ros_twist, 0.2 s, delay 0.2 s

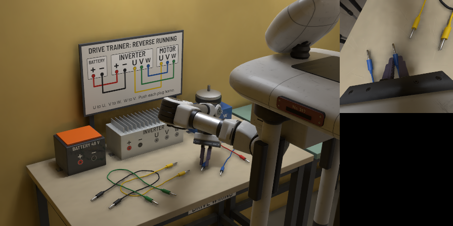R 648 -85 21, -31 39 -87, 79 62 0, 12. Base. Camera -596 982 942, 75 -53 -39, -58 -82 1

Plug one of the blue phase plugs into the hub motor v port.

twist: {linear: {x: 0.031, y: -0.051, z: 0.161}, angular: {x: 0.04, y: -0.02, z: 0.87}}
gripper: {position: 0.000}
cmd_vel: {linear: {x: 0.000, y: 0.000}, angular: {z: 0.00}}
